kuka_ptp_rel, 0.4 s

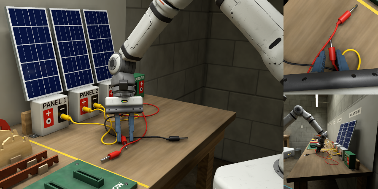R joints -32 40 100 20 60 -148, 438 310 16, -42 9 -90, 23 97 -1, 26. Torso joints 430. Camera -330 595 375, 88 -39 -26, -39 -92 3

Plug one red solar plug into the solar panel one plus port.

PTP_REL {A1 0.04, A2 0.08, A3 -0.08, A4 0.00, A5 0.08, A6 -0.05}
GRIP(0.0)
